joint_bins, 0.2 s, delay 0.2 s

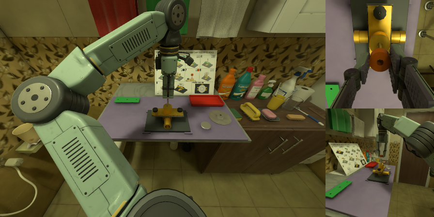R joints -59 116 61 98 58 111 34, 639 13 194, 0 -1 -100, -100 -6 0, 28. Torso joints 604. Base. Camera 241 6 438, 76 6 -65, 7 -100 0

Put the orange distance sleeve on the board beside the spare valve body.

109 126 123 131 127 131 142 28 128 128 128 128
